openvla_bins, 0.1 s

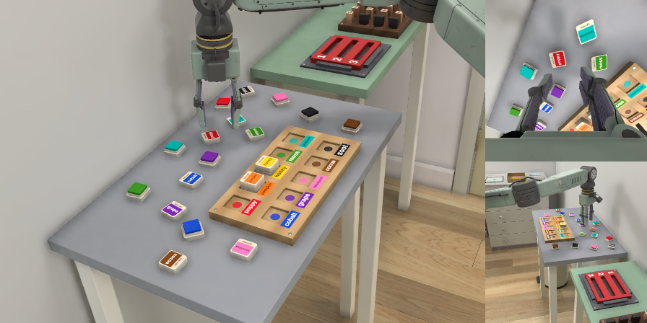R -46 -87 1096, 2 80 61, 100 -6 5, 49. Camera 624, -8 -81 -57

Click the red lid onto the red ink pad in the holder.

124 127 134 128 118 124 104
